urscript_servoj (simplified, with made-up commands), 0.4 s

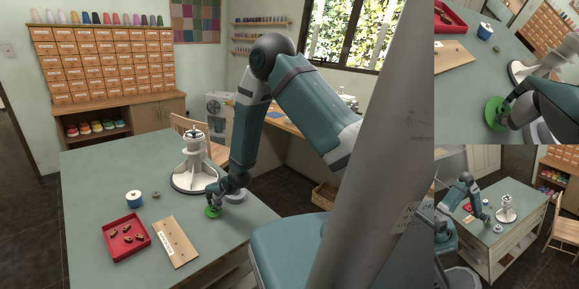R joints -28 46 129 -32 0, 452 223 27, 0 0 -100, 89 46 0, 9, tips 15 29 124, 15 62 125, 7 44 69. Torso joints 693. Base. Camera -176 328 635, 87 -16 -46, -17 -99 2
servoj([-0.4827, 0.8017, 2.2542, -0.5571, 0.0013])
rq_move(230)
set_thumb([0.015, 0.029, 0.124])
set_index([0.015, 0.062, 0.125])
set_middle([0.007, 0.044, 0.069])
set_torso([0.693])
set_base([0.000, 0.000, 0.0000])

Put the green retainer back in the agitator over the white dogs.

servoj([-0.4753, 0.5969, 2.2786, -0.3780, -0.0012])
rq_move(255)
set_thumb([0.016, 0.035, 0.123])
set_index([0.016, 0.056, 0.123])
set_middle([0.007, 0.044, 0.066])
set_base([0.000, 0.000, 0.0002])
